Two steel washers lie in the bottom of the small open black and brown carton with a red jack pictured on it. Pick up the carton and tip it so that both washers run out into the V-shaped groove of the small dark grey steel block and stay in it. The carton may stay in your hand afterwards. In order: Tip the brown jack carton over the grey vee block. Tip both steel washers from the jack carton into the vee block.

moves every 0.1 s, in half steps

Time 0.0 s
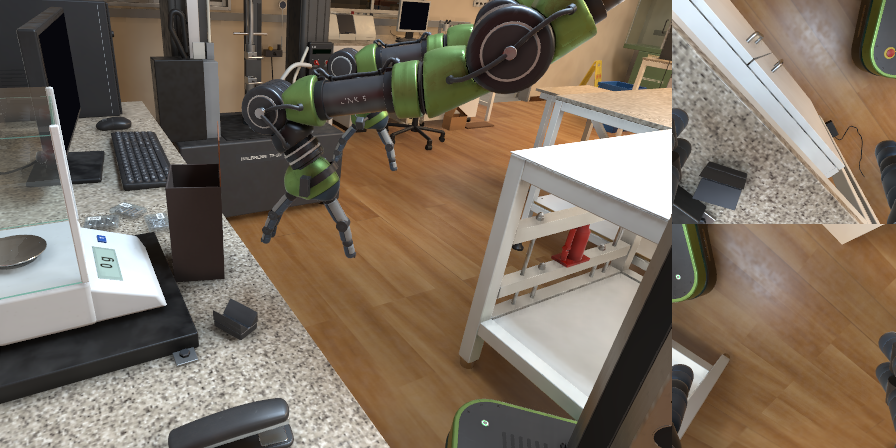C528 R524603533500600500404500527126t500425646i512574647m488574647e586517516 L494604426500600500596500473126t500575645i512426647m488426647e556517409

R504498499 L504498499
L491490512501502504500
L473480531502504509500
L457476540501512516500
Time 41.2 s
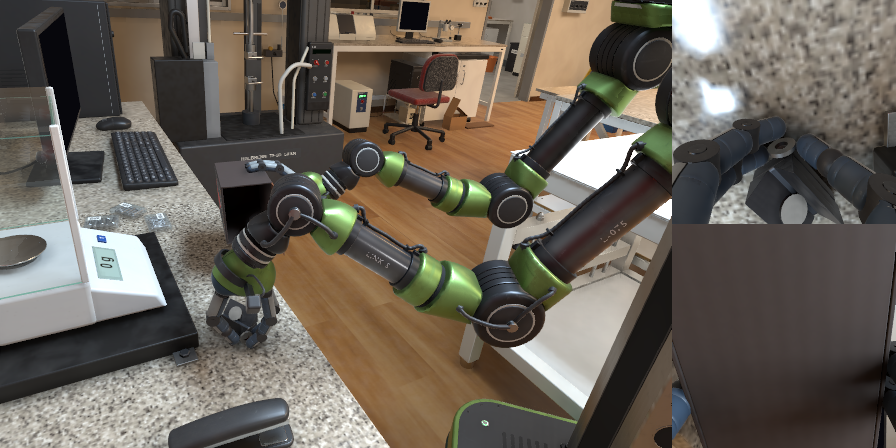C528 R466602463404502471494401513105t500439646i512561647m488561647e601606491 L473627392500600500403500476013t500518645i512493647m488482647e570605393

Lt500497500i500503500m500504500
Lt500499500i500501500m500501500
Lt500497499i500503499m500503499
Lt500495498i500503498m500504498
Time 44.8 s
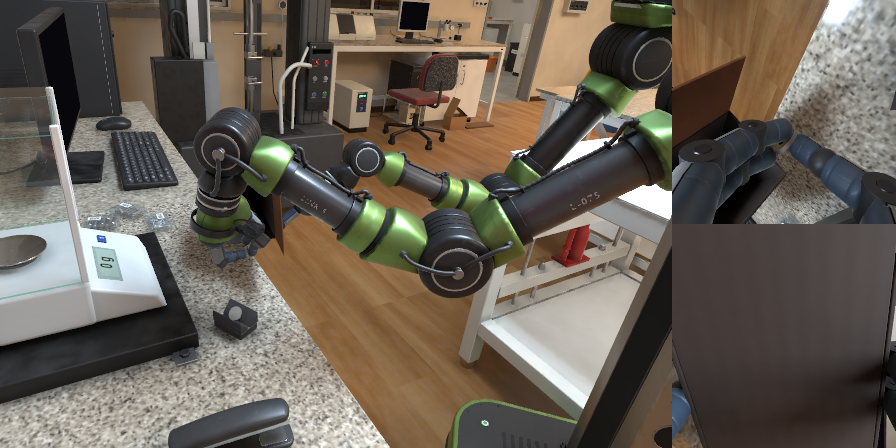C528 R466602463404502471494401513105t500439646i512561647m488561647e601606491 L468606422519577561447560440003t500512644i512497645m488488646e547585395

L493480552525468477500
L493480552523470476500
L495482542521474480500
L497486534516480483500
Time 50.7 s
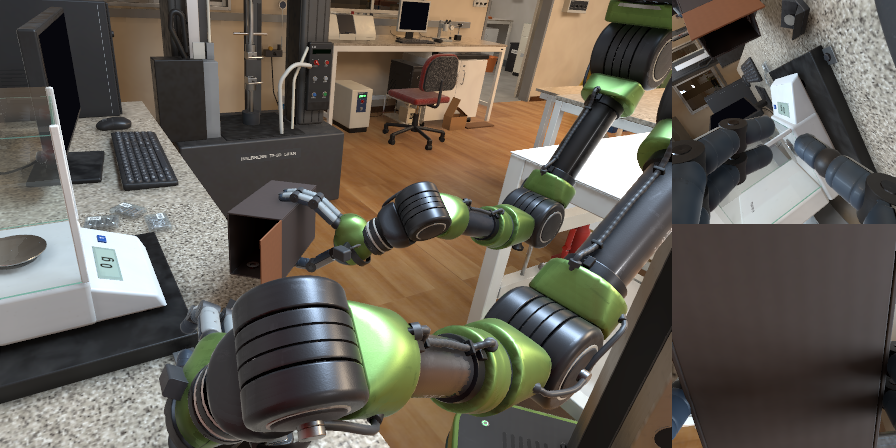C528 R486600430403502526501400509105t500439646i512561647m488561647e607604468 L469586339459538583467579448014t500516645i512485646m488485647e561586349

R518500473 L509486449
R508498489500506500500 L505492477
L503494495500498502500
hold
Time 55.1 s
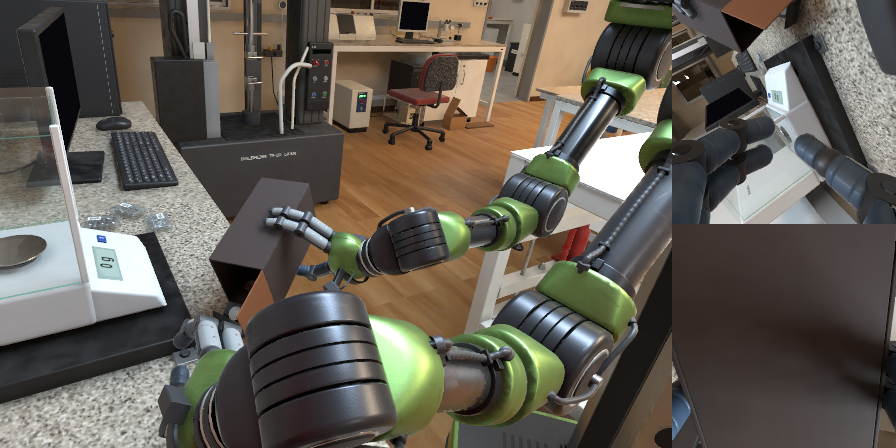C528 R483601417405504531485406468105t500439646i512561647m488561647e598590452 L470585334456538581468578447014t500516645i512485646m488485647e562585347

R502494498504500499500
R502494498504500499500
R502496498504500499500
hold
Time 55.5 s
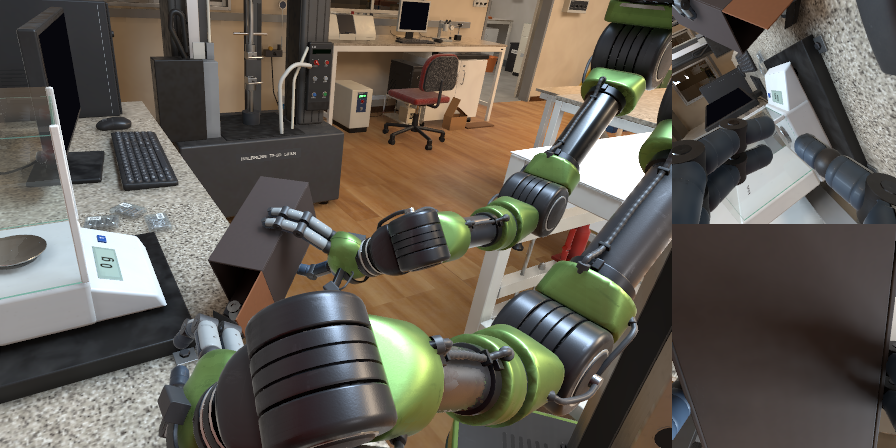C528 R483600417405504531484407466105t500439646i512561647m488561647e598589451 L470585334456538581468578447014t500516645i512485646m488485647e562585347

R502496498504500499500
hold
R502494498504500499500
R500494498504500499500
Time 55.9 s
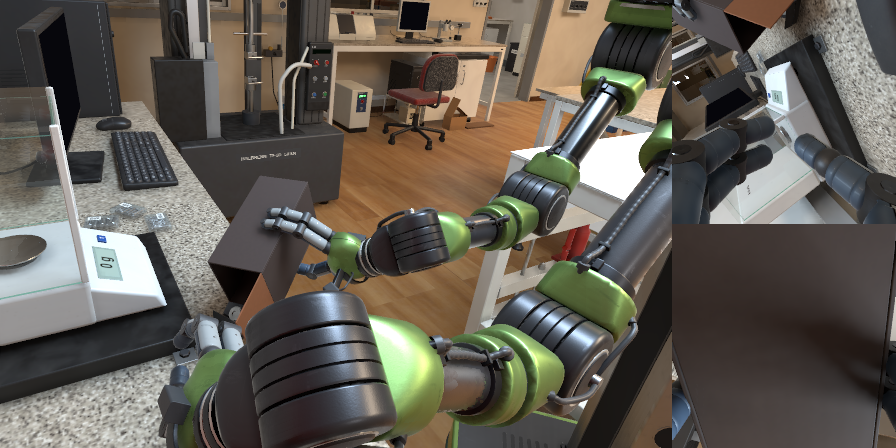C528 R483600416405504531484408464105t500439646i512561647m488561647e598588451 L470585334456538581468578447014t500516645i512485646m488485647e562585347

R500492498504500499500
R500492498504500499500
R502492498504500499500
R502492498504500499500
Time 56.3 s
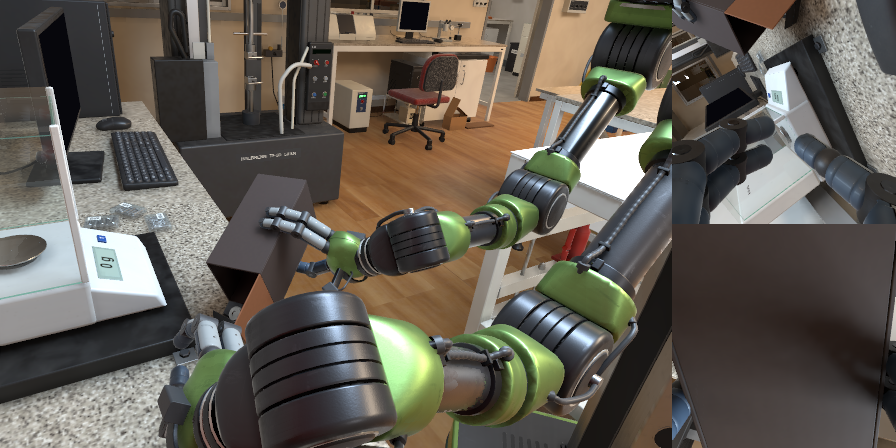C528 R483599416405504531483409462105t500439646i512561647m488561647e597587450 L470585334456538581468578447014t500516645i512485646m488485647e562585347

R502494498504500499500
R500494498504500499500
R500494498504500499500
R500494498504500499500
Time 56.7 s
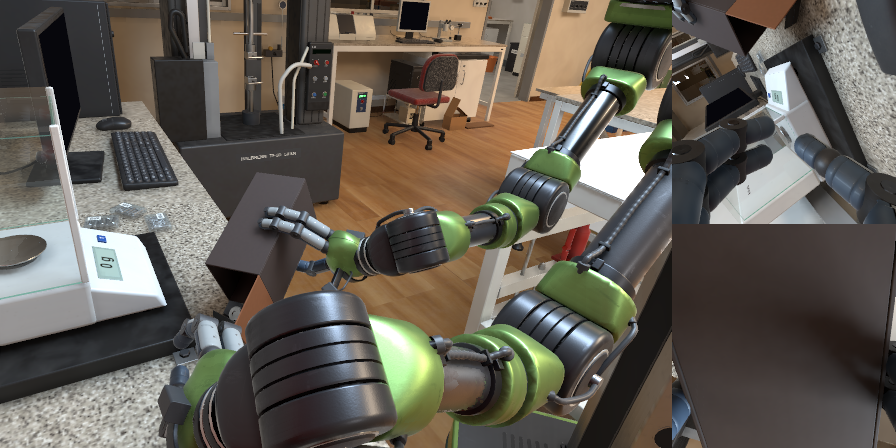C528 R483598415405504532482410459105t500439646i512561647m488561647e597586449 L470585334456538581468578447014t500516645i512485646m488485647e562585347

R502494498
hold
hold
hold
R503486505
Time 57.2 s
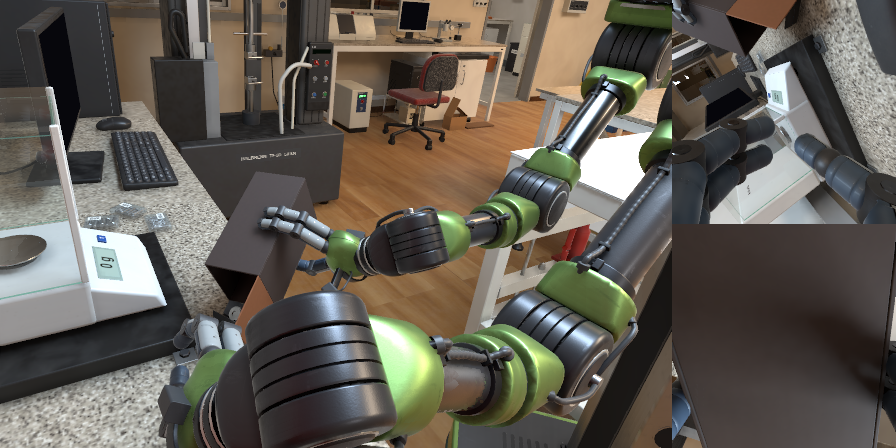C528 R483598415405504532482411458105t500439646i512561647m488561647e596585449 L470585334456538581468578447014t500516645i512485646m488485647e562585347

R506472509498500502500
R511456527491500504500
R518450549482500507500
R525458575474502509500
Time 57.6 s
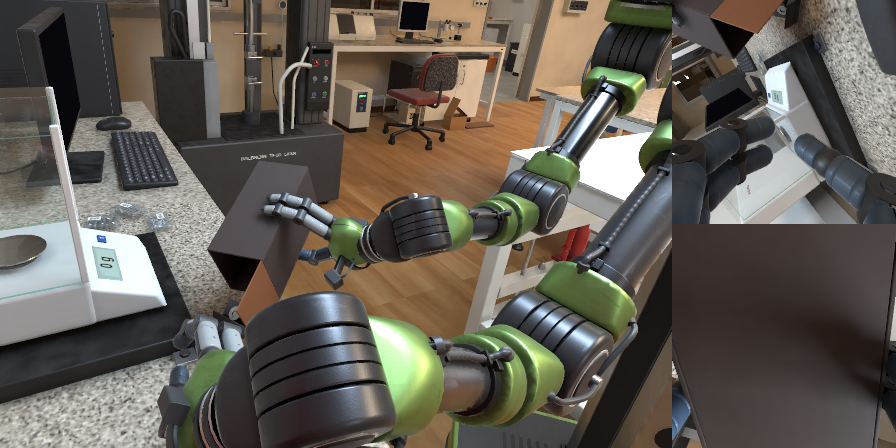C528 R484593418405504531483409462105t500439646i512561647m488561647e598588451 L470585334456538581468578447014t500516645i512485646m488485647e562585347

R532470590469500510500
R531488588469500510500
R527498575476500509500
R518502549484502507500
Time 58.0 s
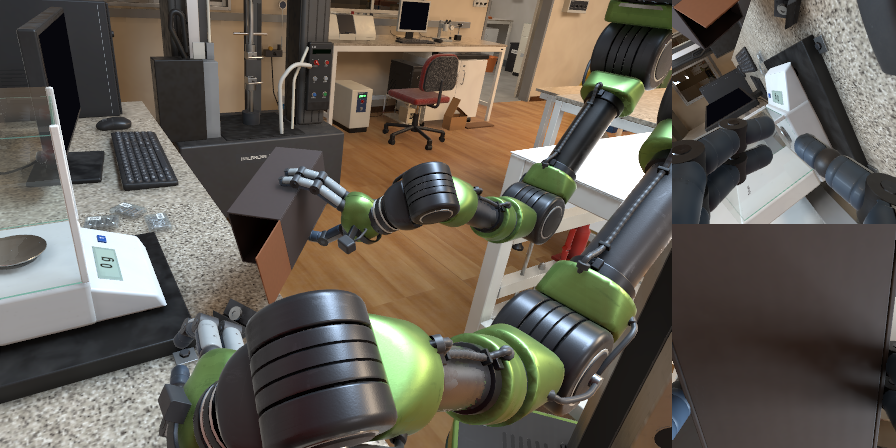C528 R488590432405505530488403478105t500439646i512561647m488561647e603599461 L470585334456538581468578447014t500516645i512485646m488485647e562585347

hold
hold
hold
hold
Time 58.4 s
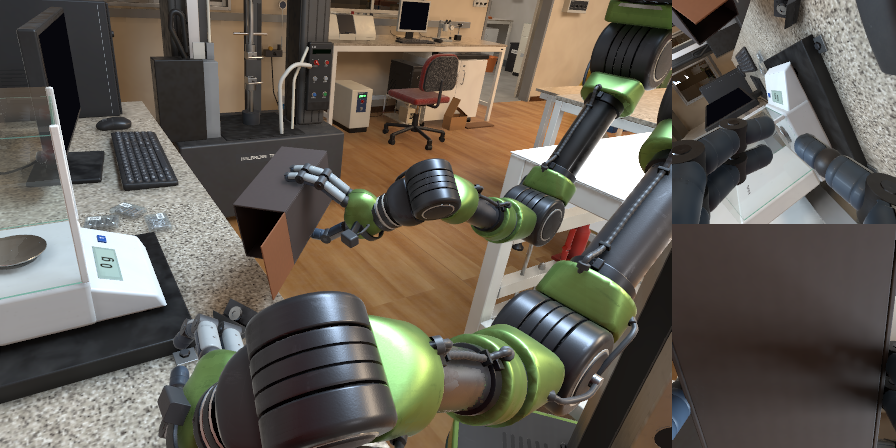C528 R489590434405504531489402481105t500439646i512561647m488561647e605601463 L470585334456538581468578447014t500516645i512485646m488485647e562585347

hold
hold
hold
hold
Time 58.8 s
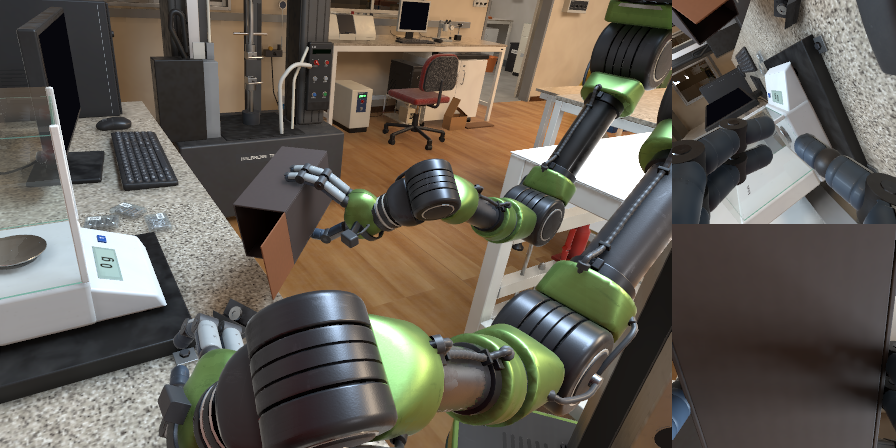C528 R489590435405504531489402481105t500439646i512561647m488561647e605601463 L470585334456538581468578447014t500516645i512485646m488485647e562585347

hold
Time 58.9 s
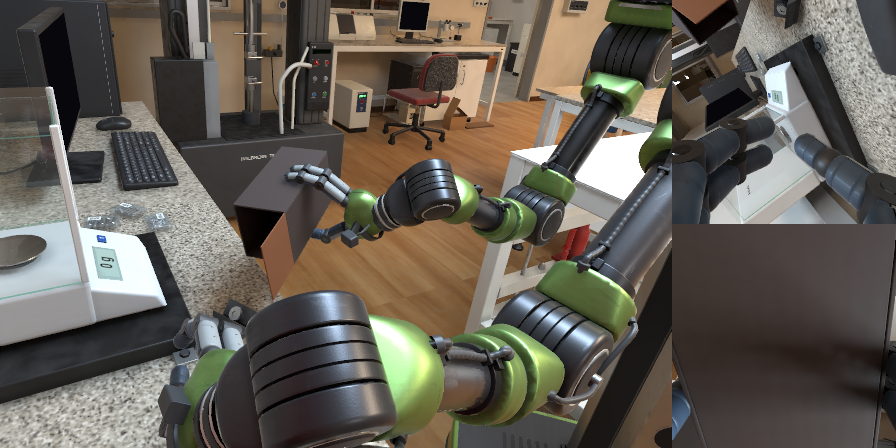C528 R489590435405504531489402481105t500439646i512561647m488561647e605601463 L470585334456538581468578447014t500516645i512485646m488485647e562585347

hold
Ri500493501
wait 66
Ri500494500m500493501
hold
hold
hold
hold
hold
hold
hold
hold
hold
hold
hold
hold
hold
hold
hold
hold
hold
hold
hold
hold
hold
hold
hold
hold
hold
hold
hold
hold
hold
hold
hold
hold
hold
hold
hold
hold
hold
hold
hold
hold
hold
hold
hold
hold
hold
hold
hold
Ri500493502
done
